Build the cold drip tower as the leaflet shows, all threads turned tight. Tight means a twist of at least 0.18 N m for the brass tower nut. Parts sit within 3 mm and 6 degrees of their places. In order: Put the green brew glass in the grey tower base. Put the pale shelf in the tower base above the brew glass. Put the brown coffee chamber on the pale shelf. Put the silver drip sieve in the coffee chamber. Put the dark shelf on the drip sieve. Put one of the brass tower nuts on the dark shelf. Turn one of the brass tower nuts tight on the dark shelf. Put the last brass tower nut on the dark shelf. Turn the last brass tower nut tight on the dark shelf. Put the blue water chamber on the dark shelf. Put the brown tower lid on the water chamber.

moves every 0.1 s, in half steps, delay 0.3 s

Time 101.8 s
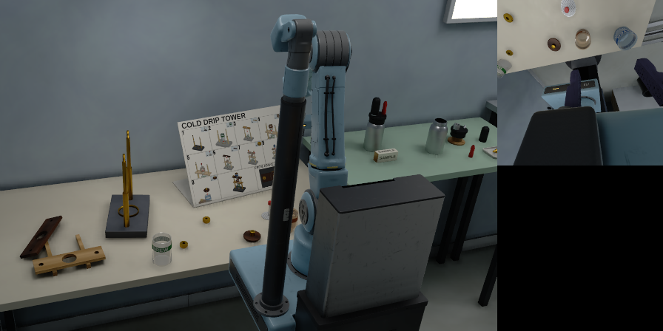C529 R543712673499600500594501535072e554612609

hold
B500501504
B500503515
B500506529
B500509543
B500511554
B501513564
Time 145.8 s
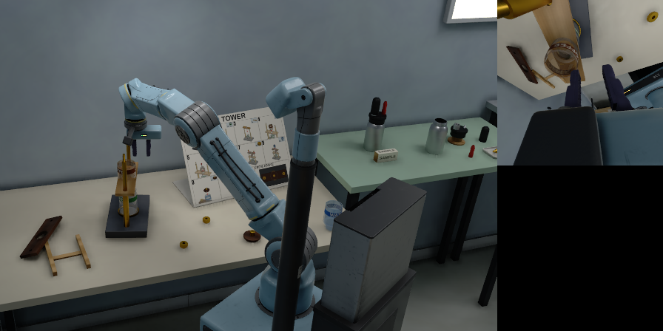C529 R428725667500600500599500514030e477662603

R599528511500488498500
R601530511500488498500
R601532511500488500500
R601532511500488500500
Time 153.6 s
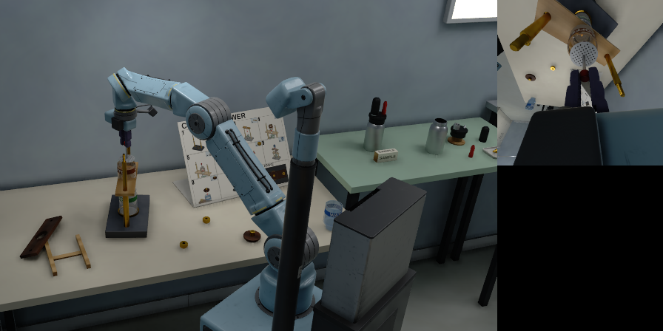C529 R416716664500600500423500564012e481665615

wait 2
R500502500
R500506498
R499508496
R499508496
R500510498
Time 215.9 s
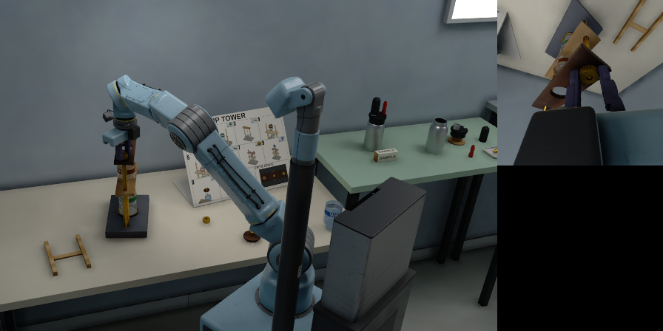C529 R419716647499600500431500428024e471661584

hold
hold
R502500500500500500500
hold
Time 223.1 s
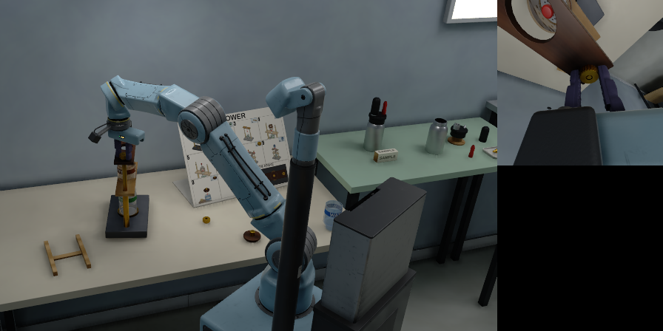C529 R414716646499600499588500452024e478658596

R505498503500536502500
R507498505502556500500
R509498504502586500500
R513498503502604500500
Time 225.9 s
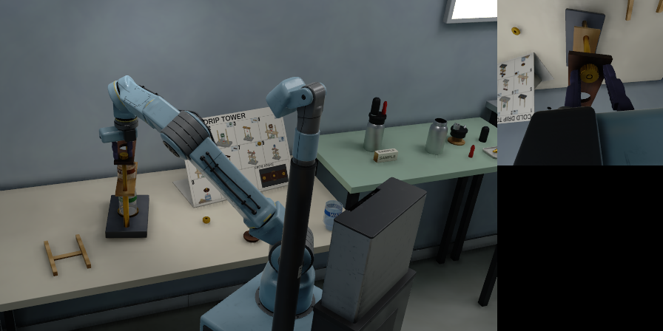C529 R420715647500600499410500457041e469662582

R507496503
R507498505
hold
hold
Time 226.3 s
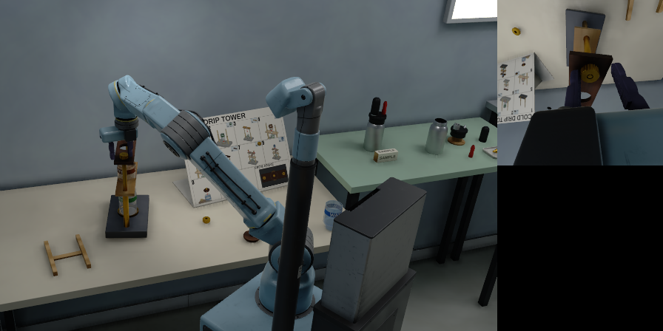C529 R420715647500600499410500457042e469662582

hold
hold
hold
R498502498
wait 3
R500490500
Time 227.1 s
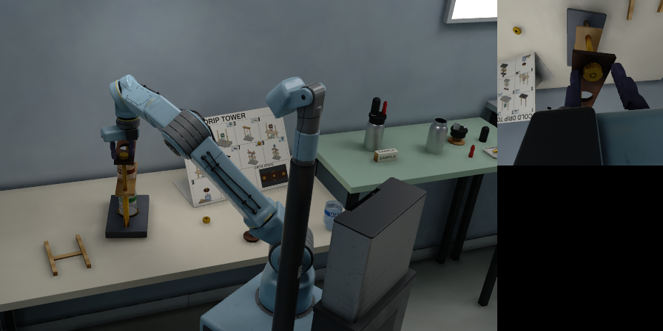C529 R421715647500600499410500457042e469662582

R498480498
R498474498500498500500
R502474498500494500500
R515480493500484500500
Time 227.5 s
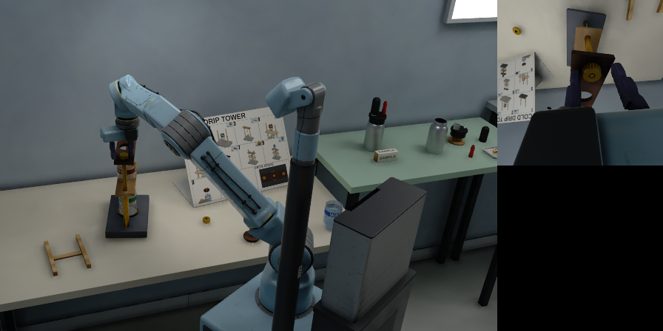C529 R421714647500600499410500457042e469662582

R528488486500472500500
R546506478500462500500
R560528475500456500500
R569546479500450500500
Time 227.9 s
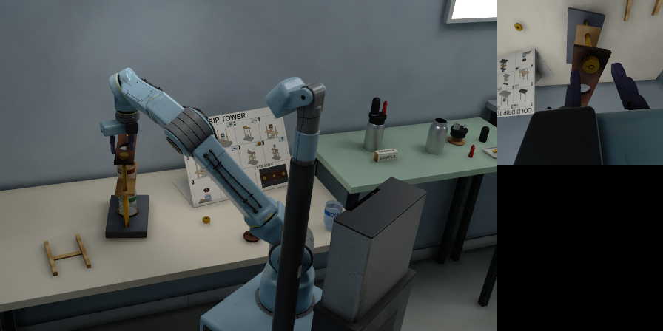C529 R423709646500600500414500449042e473658581

R572558493500448500500
R572564509498446500500
R567564525498446500500
R565570537500446500500
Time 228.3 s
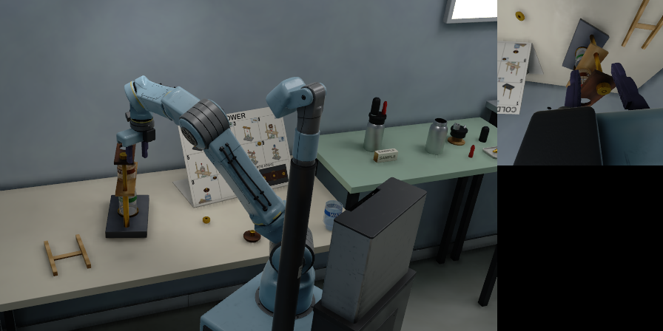C529 R436716641500600500437500422042e484649577

R564570541500446500500
R559568547500448498500
R556568551500448498500
R556570553500448500500
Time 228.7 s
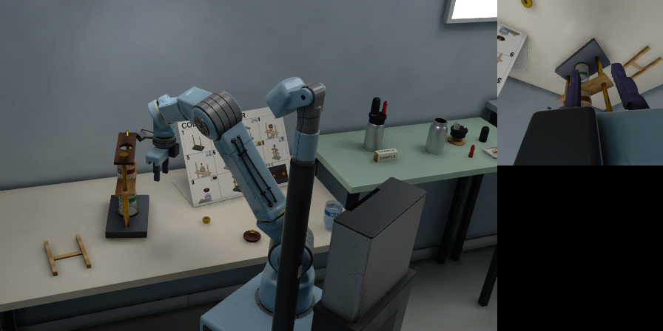C529 R449729646499600500469500405042e488647582

R556570551500450500500
R551572548500452500500
R547574547500454500500
R541574540500458500500
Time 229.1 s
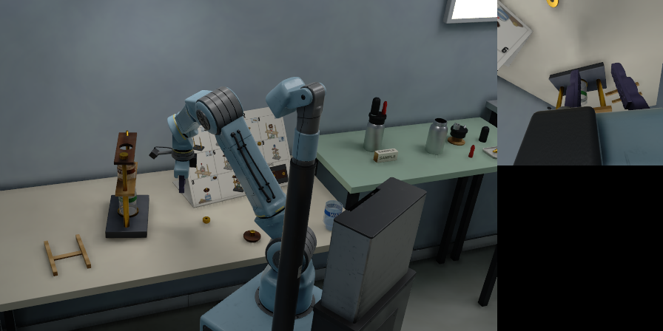C529 R462745657500600500508500400042e489650594

R531568530500466500500
R523562522500472500500
R516554515500480500500
R510544508500488500500
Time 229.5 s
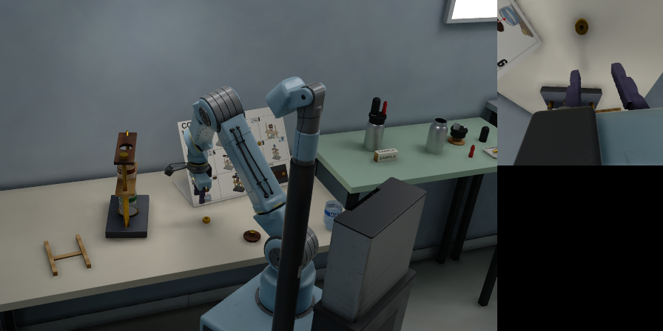C529 R472761667500600500541500409042e489655609

R505532505500492500500
R500518502
hold
R500500500
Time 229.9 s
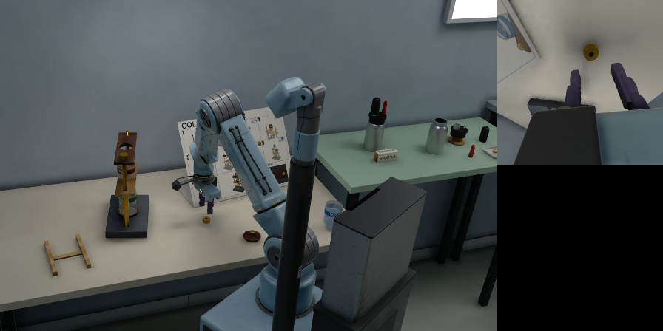C529 R476773671500600500556500417042e489661619

hold
hold
hold
R502512500
R504524499
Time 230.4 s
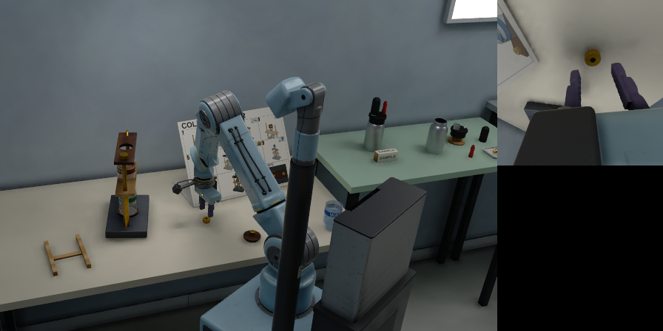C529 R476775671499600500557500418042e489663620

R504534499
R503538497500498498500
R505530493
R505518493500500500500
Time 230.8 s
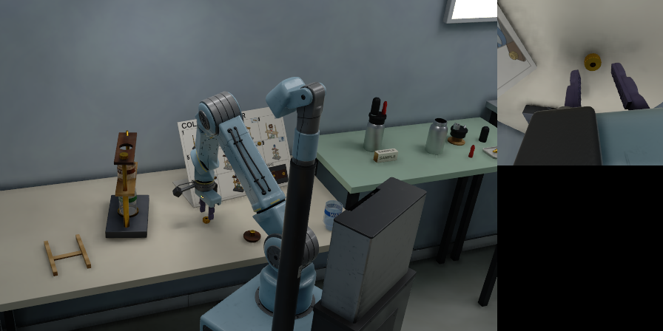C529 R476779671500600500557500418042e489664621

R505506495
hold
hold
R500500500500500500460
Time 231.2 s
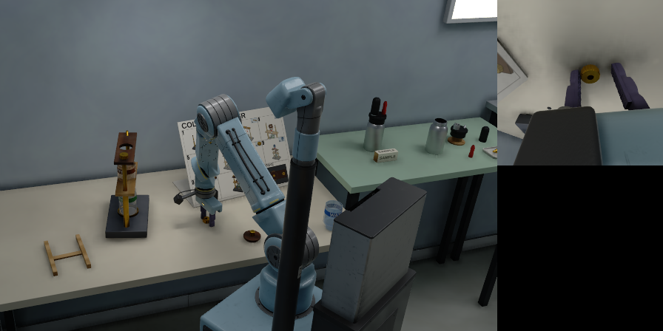C529 R477785670500600500558500418042e487667624

R500500500500500500460
R500500500500500500460
hold
hold
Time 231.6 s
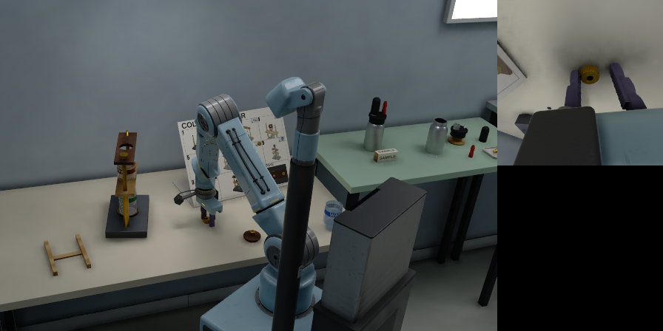C529 R478784670500600500558500418030e488667624

hold
hold
hold
R500498500
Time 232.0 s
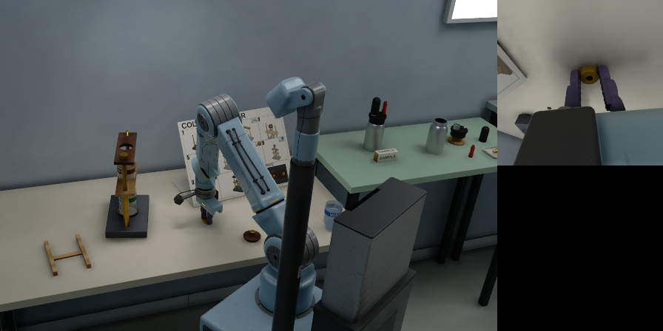C529 R478784670500600500558500418024e488667624

R500488500e500488500
R500474500e498474500
R500462500e498462500
R500454500e502456498
R500448500e503452495
R500450500e501454496
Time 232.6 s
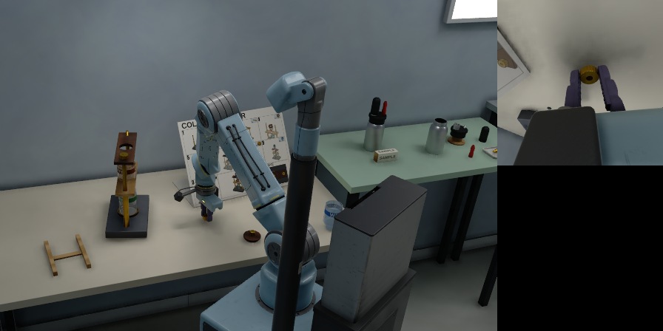C529 R478779670500600500558500418024e487662624

R498456500e500458498
R498462500e500462502
R500462500e500462502
R500462500e500460500
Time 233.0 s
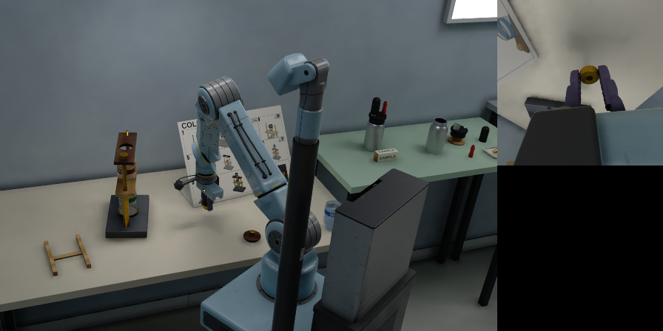C529 R477768670500600500558500418024e488652623

R500462500e500462500
R500462500e500462500
R500460500e500462500
R500462500e498462500
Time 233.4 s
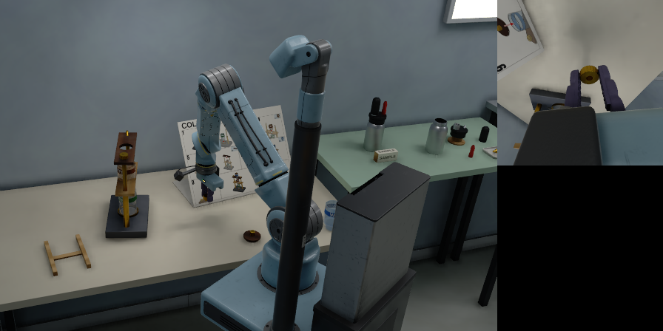C529 R477760670500600500558500418024e488643623

R500462500e498462502
R500464500e499462504
R500470500e497466507
R500482500e499480504
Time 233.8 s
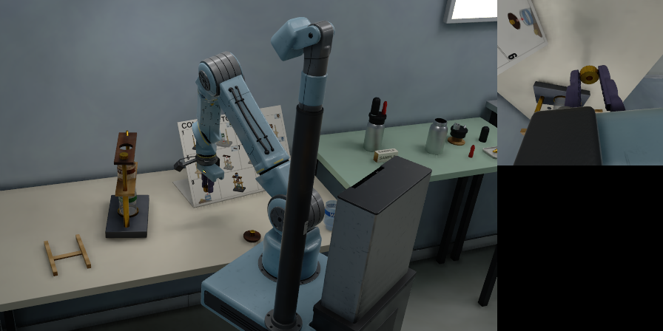C529 R477751670500600500558500418024e488634623

Re500494502
hold
hold
R494494501500496500500
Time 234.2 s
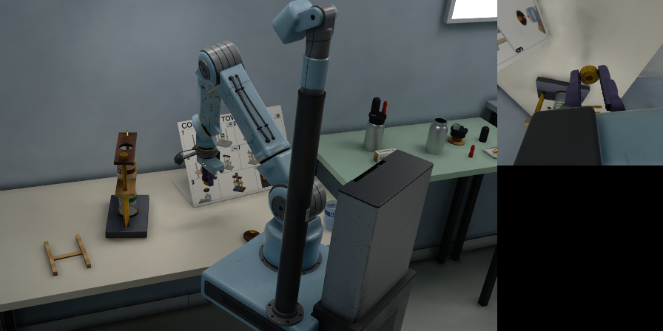C529 R477747670500600500558500418024e487630624

R484488503500490500500
R469478507500480500500
R453466510500470500500
R435454512500458500500
R423446514500450500500
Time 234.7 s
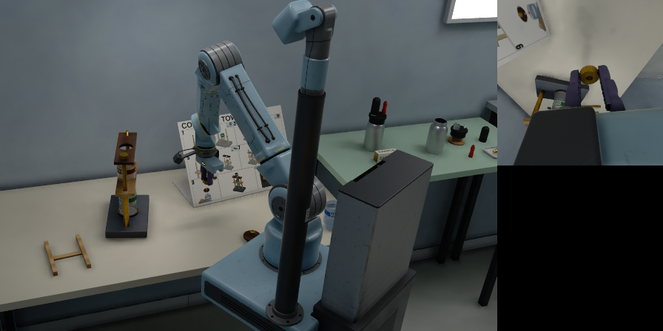C529 R475745670500600500562500421024e487629623

R418442518500448500500
R416440518500446500500
R414440519500444500500
R412440519500444500500
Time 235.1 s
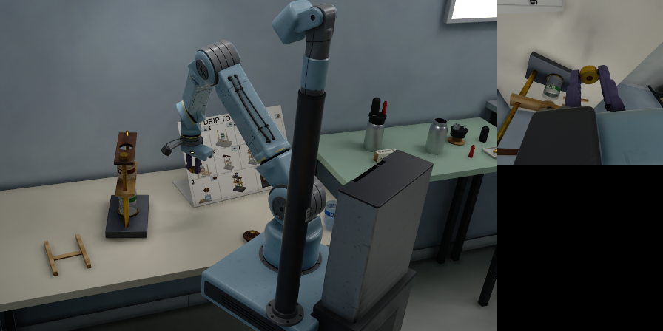C529 R462737673500600500582500442024e485628620

R412440519500442500500
R414444517500444500500
R414446517500444500500
R417450516500446500500
